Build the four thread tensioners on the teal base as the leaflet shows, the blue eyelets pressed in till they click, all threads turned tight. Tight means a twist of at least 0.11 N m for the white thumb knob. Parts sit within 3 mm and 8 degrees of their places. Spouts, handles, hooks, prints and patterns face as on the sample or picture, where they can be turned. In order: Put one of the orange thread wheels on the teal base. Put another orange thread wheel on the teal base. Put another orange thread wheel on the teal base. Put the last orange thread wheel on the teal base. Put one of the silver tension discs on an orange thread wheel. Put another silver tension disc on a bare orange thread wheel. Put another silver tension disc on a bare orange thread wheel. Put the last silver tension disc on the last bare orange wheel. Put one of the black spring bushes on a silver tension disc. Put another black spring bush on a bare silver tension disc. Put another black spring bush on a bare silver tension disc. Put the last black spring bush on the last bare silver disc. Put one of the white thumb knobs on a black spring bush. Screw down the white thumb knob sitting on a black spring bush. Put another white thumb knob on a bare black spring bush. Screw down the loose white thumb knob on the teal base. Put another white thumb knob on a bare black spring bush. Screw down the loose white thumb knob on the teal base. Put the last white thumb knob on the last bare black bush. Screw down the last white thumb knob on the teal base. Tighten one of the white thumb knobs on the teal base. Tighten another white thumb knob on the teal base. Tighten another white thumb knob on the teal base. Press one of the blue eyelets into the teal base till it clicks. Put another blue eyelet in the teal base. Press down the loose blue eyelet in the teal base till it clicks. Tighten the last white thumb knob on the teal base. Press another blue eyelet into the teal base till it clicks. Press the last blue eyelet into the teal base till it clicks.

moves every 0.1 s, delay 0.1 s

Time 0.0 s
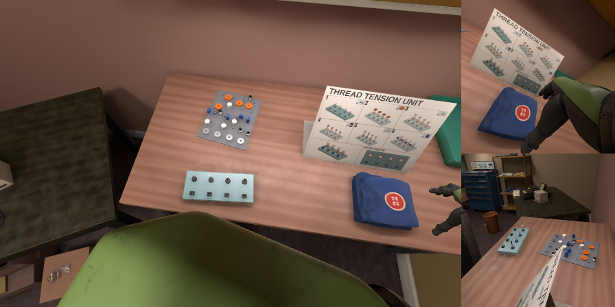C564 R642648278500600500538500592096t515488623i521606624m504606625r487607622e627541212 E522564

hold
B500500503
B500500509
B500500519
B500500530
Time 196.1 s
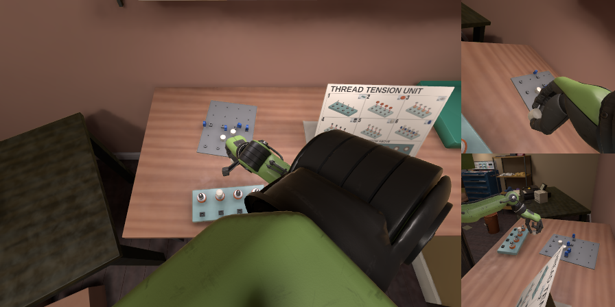C562 R506670330500600501461500592017t515529624i524562625m506561625r490543556e574622262 E460562

R506494448499487500500
R505496453499489500500
R504499462500491500500
R502503474500494500500t500508498i499497499
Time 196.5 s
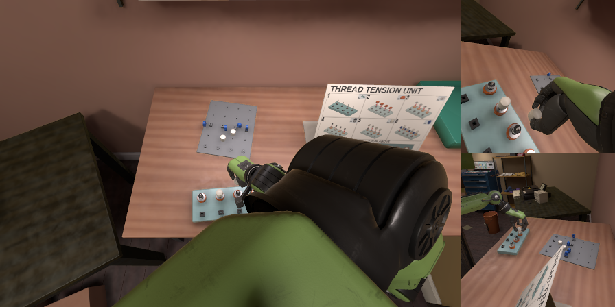C562 R508668312500600500447500585017t515529624i524562625m506561625r490543556e580617249 E460562

R501506486500497500500t500506499m500495498
R500505493
Rt500507499
R500500499500500500500i500498500
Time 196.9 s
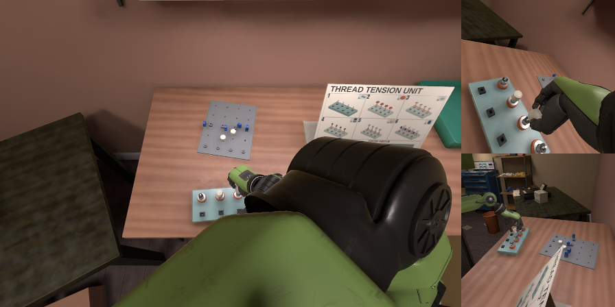C562 R509670307500600500443500582018t515528624i524561625m506560625r490543556e580614241 E460562

hold
R500501500
R499504501
R499507502
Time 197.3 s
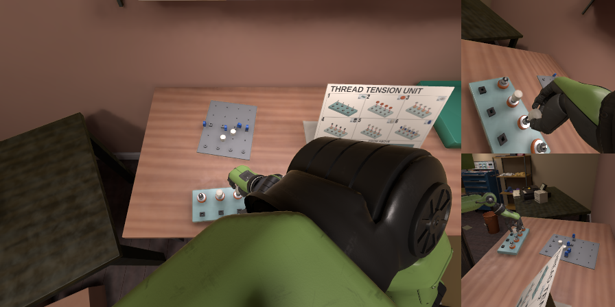C562 R509671307500600500443500582018t515528624i524562625m506560625r490543556e580615241 E460562

R499507501
R500507500
R500506500
R500505500
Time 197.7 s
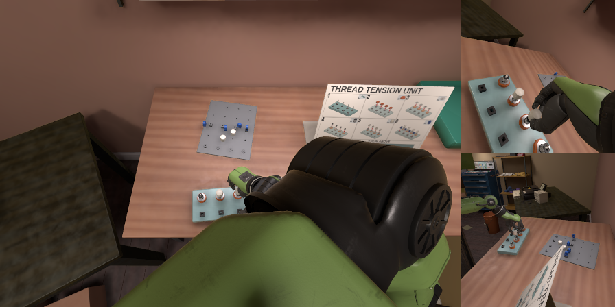C562 R509674307500600500443500582018t515528624i524562625m506560625r490543556e579615240 E460562

R500504500
R500503500
R500502500
hold
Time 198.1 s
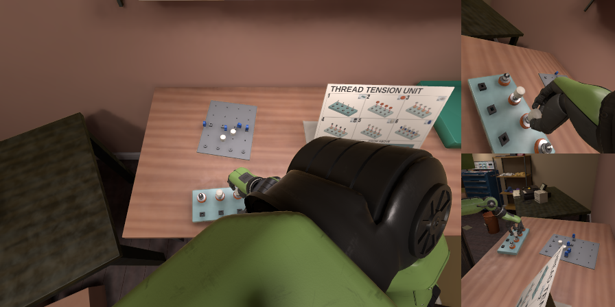C562 R509675307500600500443500582018t515528624i524562625m506560625r490543556e579615240 E460562

hold
R500501500
R500502500
R500503500
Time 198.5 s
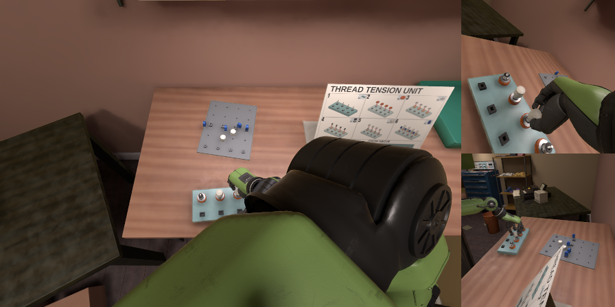C562 R509676307500600500443500582018t515528624i524562625m506560625r490543556e579615240 E460562

hold
R500502500
Rt500509498i499497499m500494498
Rt500511497
Ri499496499
Rt500509498i500497499m500495498
Rt500503500i500499500m500498500
Rt500499500i500501500m500501500
Rt500498500i500503500m500502500
Rt500497500i500504500m500504500
Rt500496500i500504500m500504500
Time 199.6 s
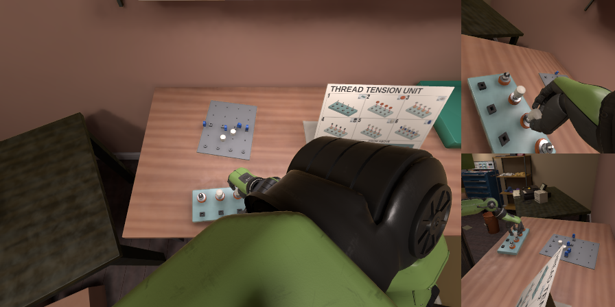C562 R509676307500600500443500582022t514526624i524563625m507562625r490543556e578616240 E460562

Rt500497500
Rt500501500i500503500m500504500r500498504
Rt501502500r500497506
R500500499r500498507
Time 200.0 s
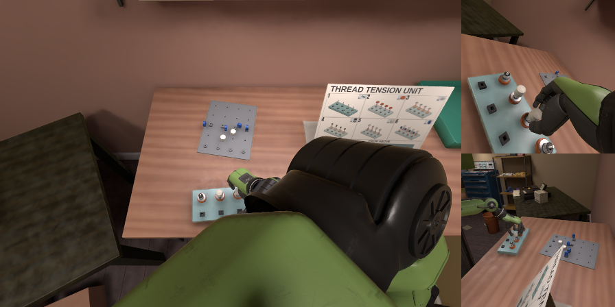C562 R509676307500600500443500582028t514524624i524567625m507567625r490542558e578616240 E460562

R499500498500499500500r500499506
R496501496r500500504
R494502493500498500500
R495501489500498500500
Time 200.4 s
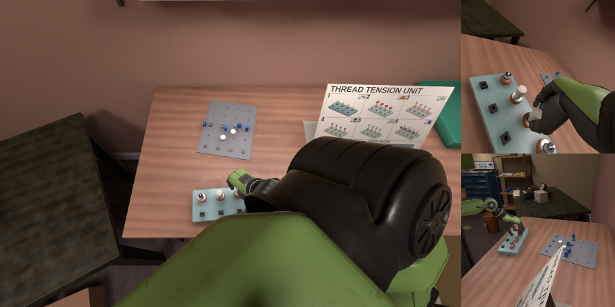C562 R508677306500600500442500582028t515525624i524568625m507568625r490540565e576616238 E460562

R500500488500498500500
R514500501500501500500
R525501515500504500500
R516501522499505500500m499494499
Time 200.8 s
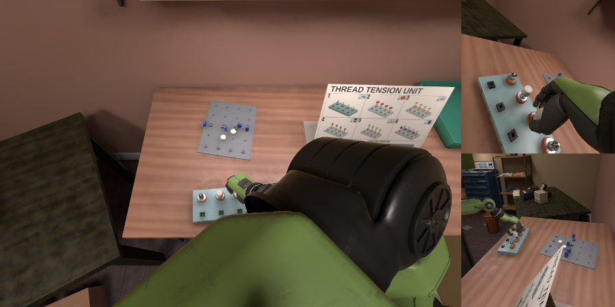C562 R511677305500600500442499581031t515525624i524570626m507573626r490540566e583613241 E460562

R498501520500504499500
R478500504500500500500i499497500m500499500
R469499485500495500500m500501500
R483498478500495500500m500501500
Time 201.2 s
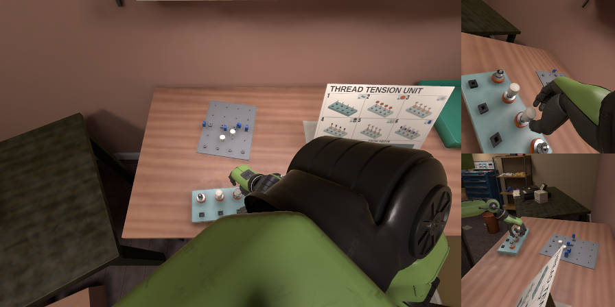C562 R507677308500600499444500583032t510521625i524568626m506568625r490540566e573618238 E460562

R505499481500497500500t504506500
R524501498500500500500t501502500
R530501516500503501500
R517502523499505500500m499494499
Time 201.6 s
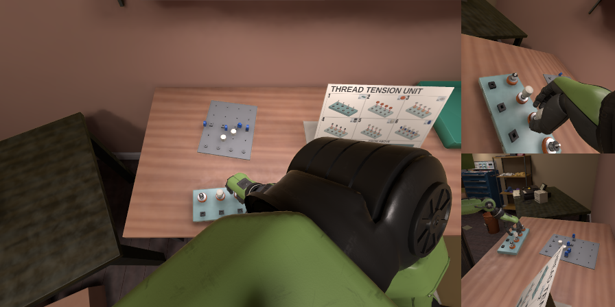C562 R510677305500600501442499581031t515526625i524570626m507573627r490540566e583613241 E460562

R497501520499505499500i499495499m500497499
R477499503500500500500
R470499485500495500500
R484498478500495500500m500501500
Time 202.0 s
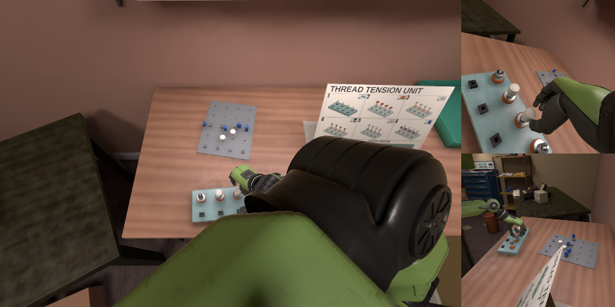C562 R509677309500600500445501583029t512524625i524568626m506568625r490540566e578616242 E460562

R504499481500497500500t505505499i500501500
R523501498500500500500t501502500
R529501516500504501500
R517502522500505500500t499500500m499495499
